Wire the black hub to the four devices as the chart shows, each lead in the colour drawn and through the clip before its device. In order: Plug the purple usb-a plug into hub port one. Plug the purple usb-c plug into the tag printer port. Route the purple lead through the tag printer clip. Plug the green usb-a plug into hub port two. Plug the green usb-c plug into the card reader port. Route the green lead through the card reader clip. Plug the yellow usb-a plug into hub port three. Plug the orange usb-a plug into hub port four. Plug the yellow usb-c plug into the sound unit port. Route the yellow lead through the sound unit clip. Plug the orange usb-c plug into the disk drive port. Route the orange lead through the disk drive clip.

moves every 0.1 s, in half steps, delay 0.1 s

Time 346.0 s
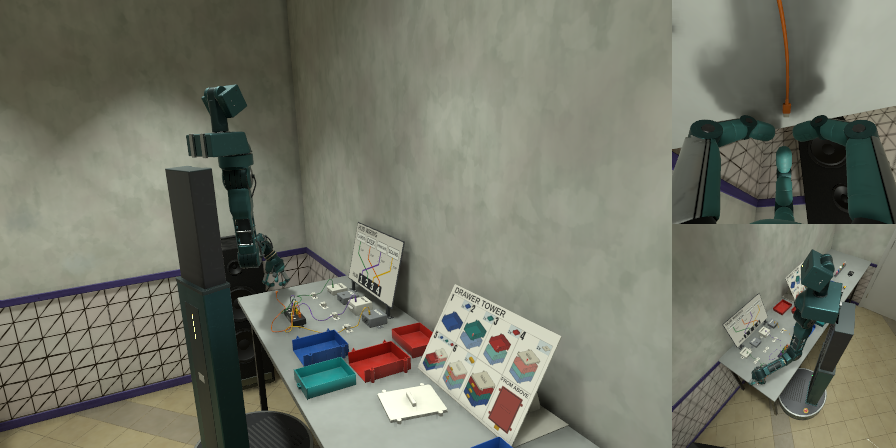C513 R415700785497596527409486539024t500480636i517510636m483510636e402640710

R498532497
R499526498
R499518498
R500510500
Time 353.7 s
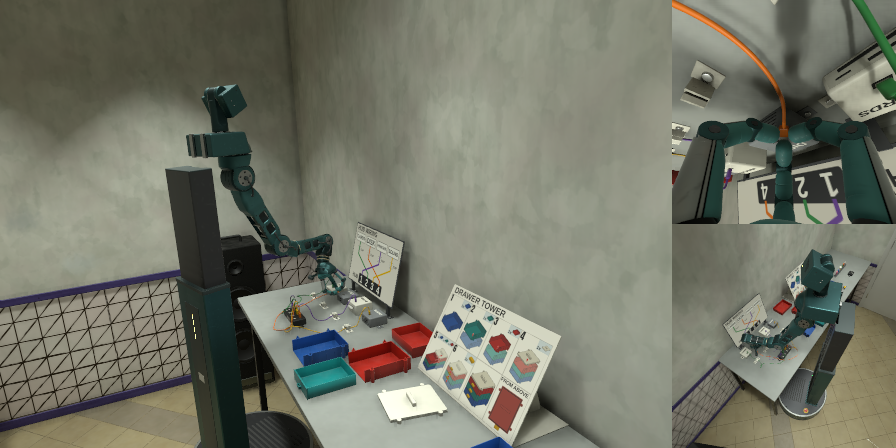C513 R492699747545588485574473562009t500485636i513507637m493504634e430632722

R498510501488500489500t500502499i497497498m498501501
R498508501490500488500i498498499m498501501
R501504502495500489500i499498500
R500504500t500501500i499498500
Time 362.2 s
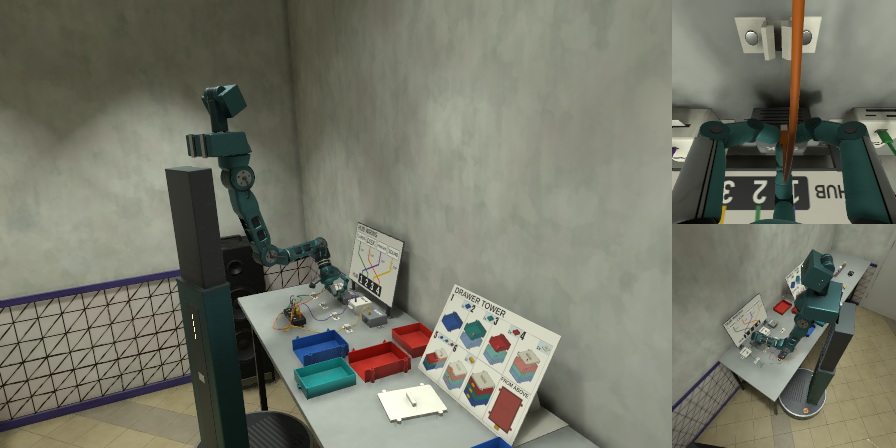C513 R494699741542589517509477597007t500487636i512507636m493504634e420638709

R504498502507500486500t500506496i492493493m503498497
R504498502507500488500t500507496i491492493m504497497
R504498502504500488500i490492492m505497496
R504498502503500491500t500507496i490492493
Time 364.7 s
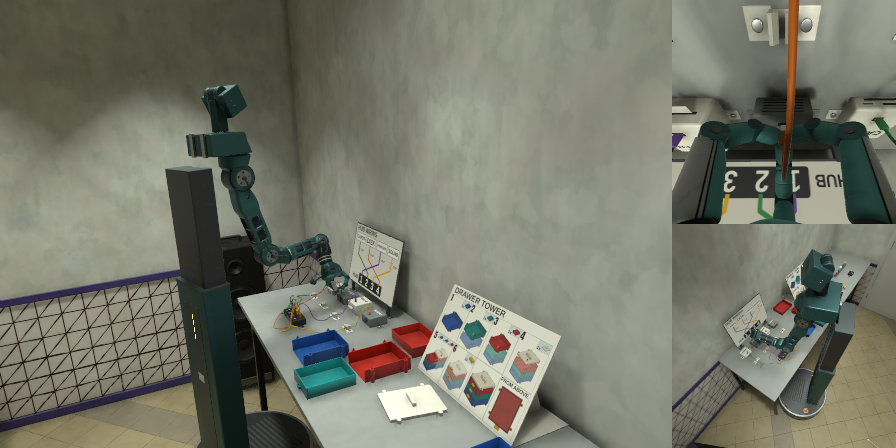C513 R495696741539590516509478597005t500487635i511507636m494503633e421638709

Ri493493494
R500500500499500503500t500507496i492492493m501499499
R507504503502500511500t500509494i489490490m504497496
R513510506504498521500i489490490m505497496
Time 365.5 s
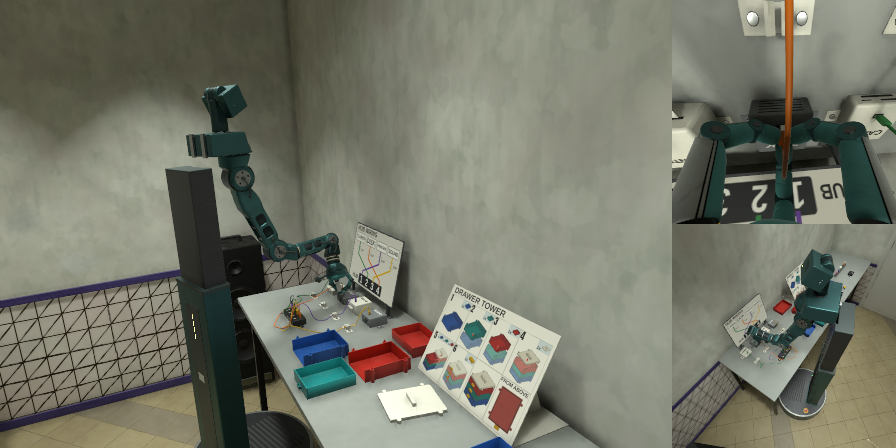C513 R498698742522596519512478597004t500487635i511506635m495503632e431634713

R504506502i489490490
R504502502i489490490
R504502502i489490490
R507504503i489489490
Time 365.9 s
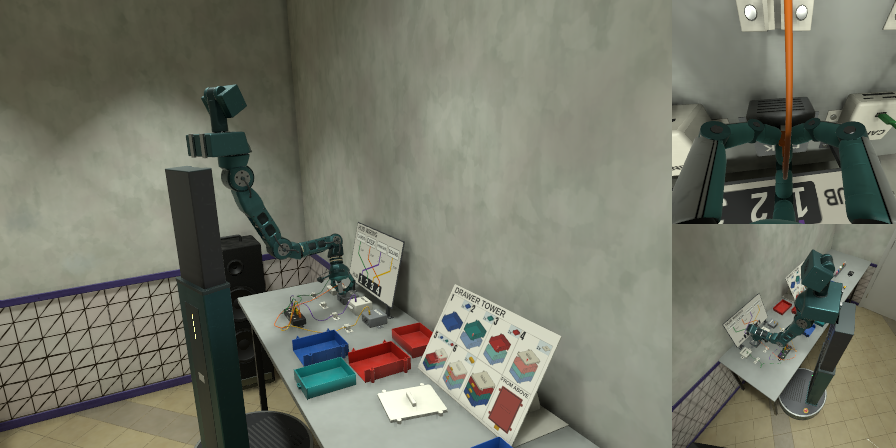C513 R498699742520596520513478597004t500488635i511506635m495503633e433633714

R507504503i489489490
R506502501i489489490
R504502499i489489490
R505502497i489489490
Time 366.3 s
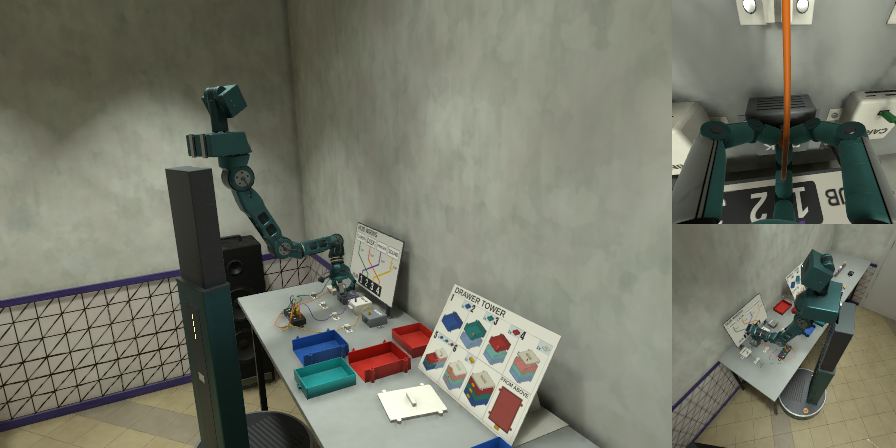C513 R499700743519596520513478597004t500488635i511506635m495503633e434632715

R505502497i489489490
R505502497i489489490
R505502497i489489490
R505502497t500509494i489489490
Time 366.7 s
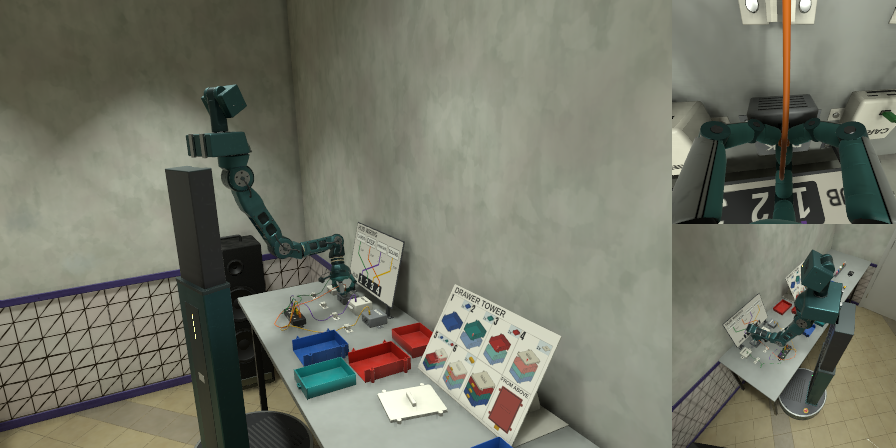C513 R500700742519596520513478597004t500488635i511506635m495503633e434632715

Ri489489490
R503500498i489489490
Ri489489490
Ri489489490
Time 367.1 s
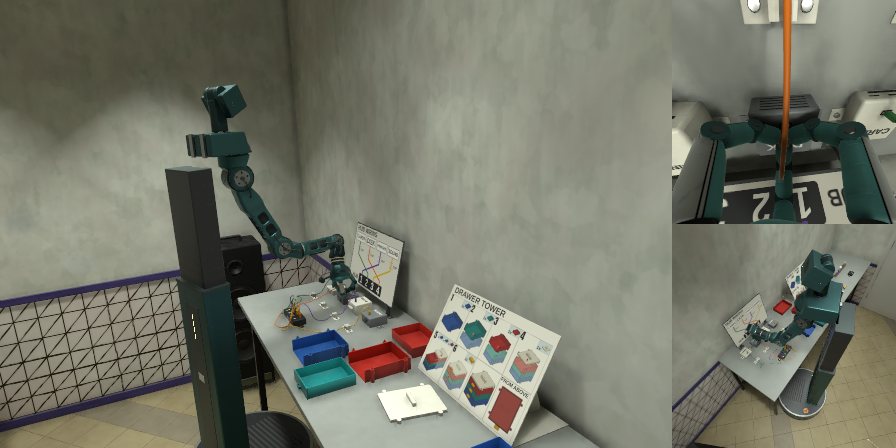C513 R500700742519596520513478597004t500488635i511506635m495503633e434632715

Ri489489490
R503502498499500496500i489489490
R502502499498502487500i489489490
R500504500496502479500i489489490
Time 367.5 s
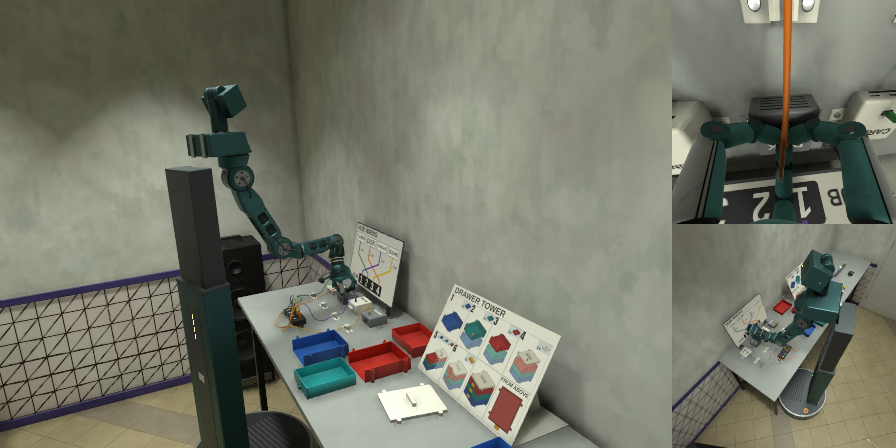C513 R500700742522596520512477597004t500488635i511506635m495503633e434632714

R498504501495502477500i489489491
R497504499496502479500i489489490
R497506499498500482500i489489490
R498508501500500486500i489489490
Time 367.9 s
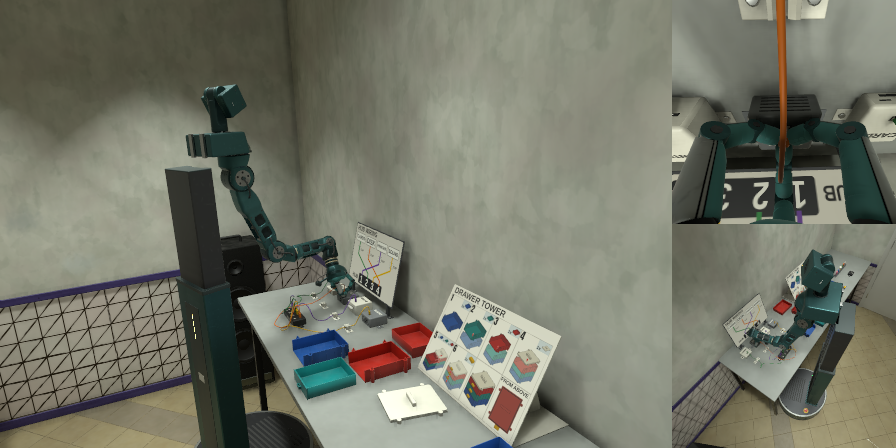C513 R500700742536592516510479597004t500488635i511506634m495503633e427635713

R499510498501500490500i489489490
Rt500510494i488488490m504497497
R500510500i488488489m505497496
R500510500500500500500i488488490
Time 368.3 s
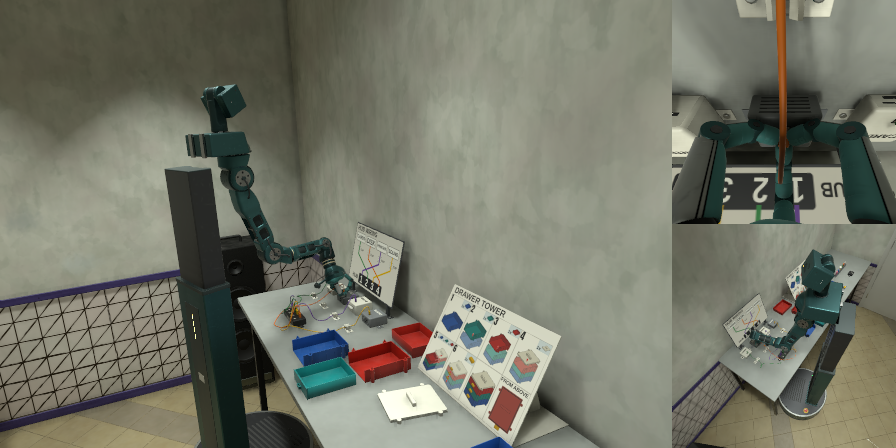C513 R500700742542589517509477597004t500488635i511506634m495503633e424636711

Ri488488490
Ri488488490
R500508500i488488490
R498506501i488488490
Rt500511493i488488490
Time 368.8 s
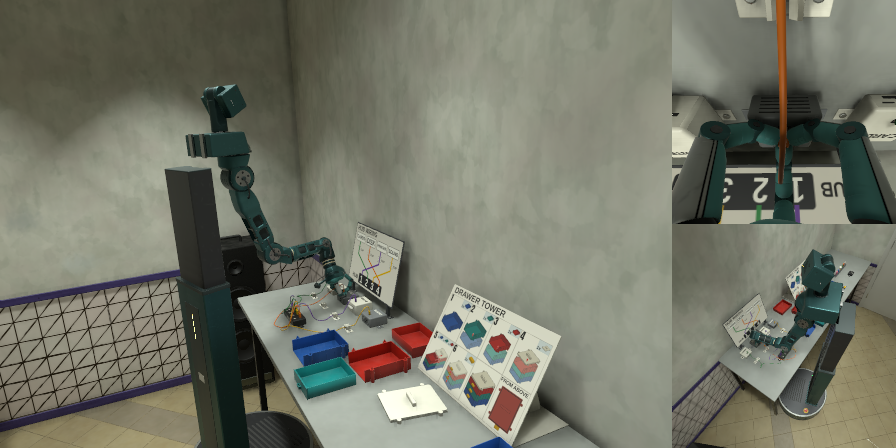C513 R500700742542589517509477597003t500488635i511506634m495503632e424636711

R498506501498500501500i489488490m504497497
R498508501498500504500i489488490
R498510501498500504500t500510493i489488490
R498514501498500504500i489488490m504497497
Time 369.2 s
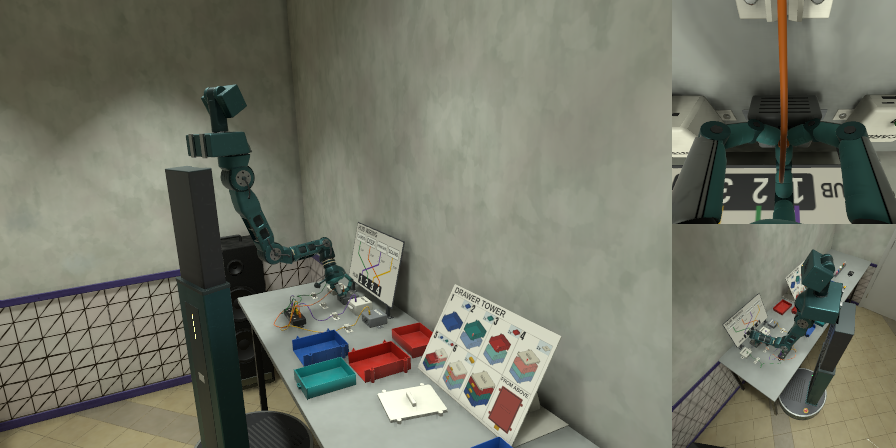C513 R499700742541590517509478597003t500488635i511506634m496503632e424636712

R498516501496500505500i489488491m504497497
R498520501i489488491
R498522501498500504500t500511493i488487490m505497496
R497522499m508495492
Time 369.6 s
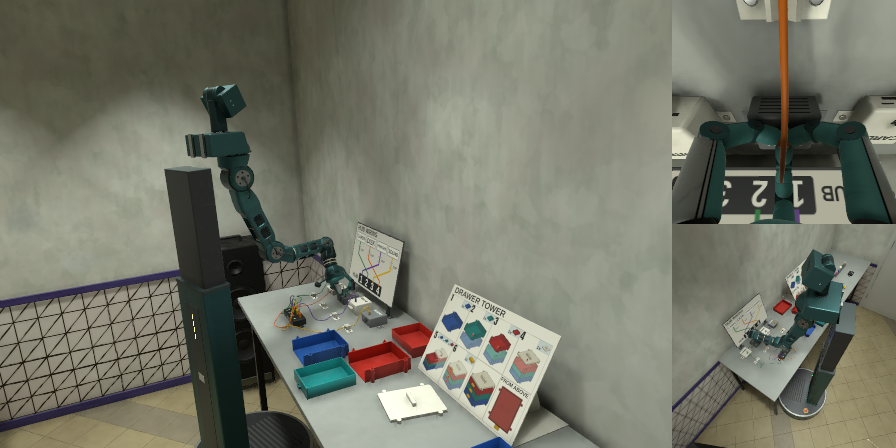C513 R499700742538591515510479597003t500487634i510506633m496502632e426635713

hold
Rt500512493
Ri485491490m508495492
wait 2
R497516499
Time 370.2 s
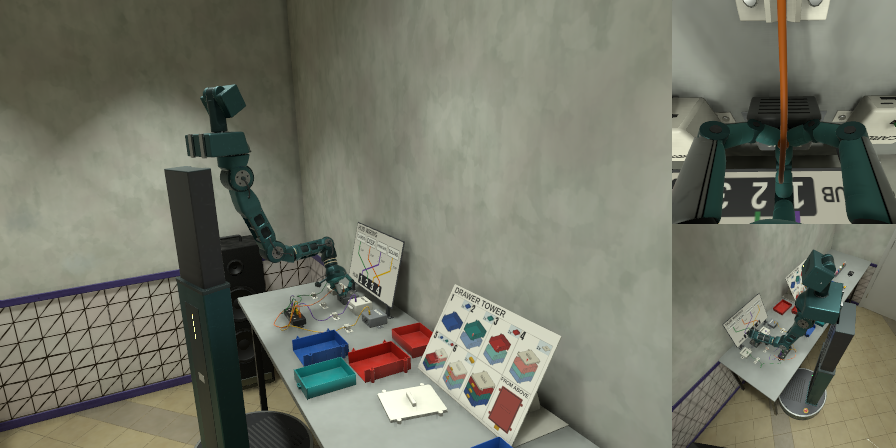C513 R499700742537591516510479597003t500487634i510506633m496502632e427635713

R498510501
R498506501
R498502501
hold
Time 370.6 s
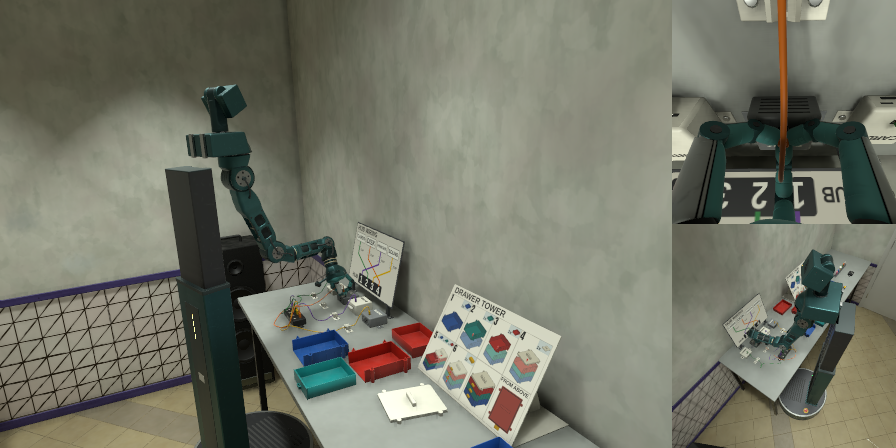C513 R499700742537592515510480597003t500488634i510506634m496502632e426635713

Rt500511493m507496493
Rt500511494i486492490m507496494
hold
Rt500508496i490494493m505497496
R500502500t500503498i496498498m502499498
R500502500498500501500t500499500i499500500m499500500
R497500499494500513500i501500500m499501500
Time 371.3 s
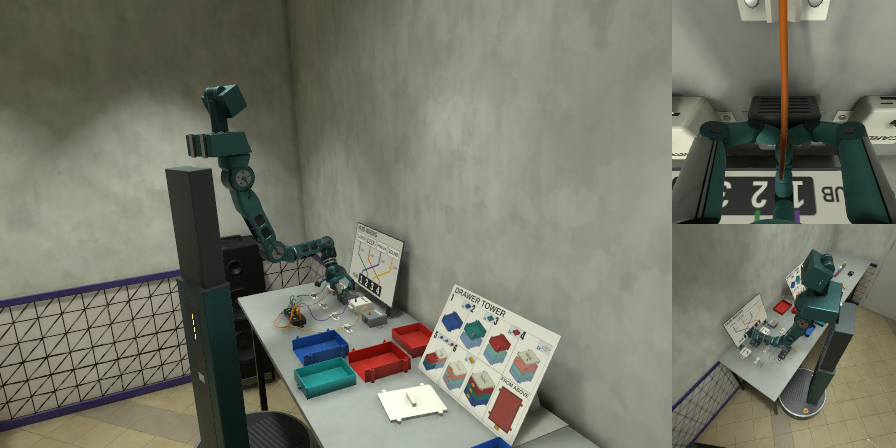C513 R499700742537592515510480597003t500487635i511506634m496502632e426635713

R494498499489500527500t500498500i501501500m498501500
R493496497487500535500t500498499i502501499m498501499
R494494499487500535500t500497499i502501499m497502500
R497494499490500525500
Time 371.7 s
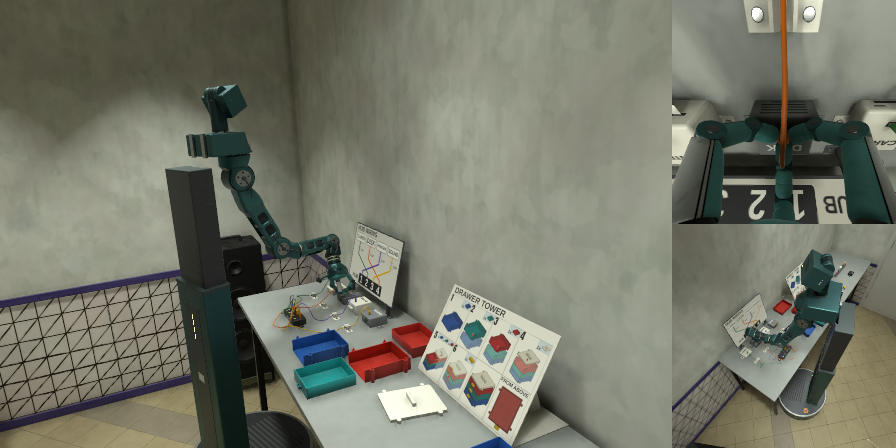C513 R498700741522597509513488599008t500484635i513508635m494503632e434632717

R497496499494500516500
Rt500500501i501500501m494503502
R500500500499500503500i501501502m493504503
Rt500500502
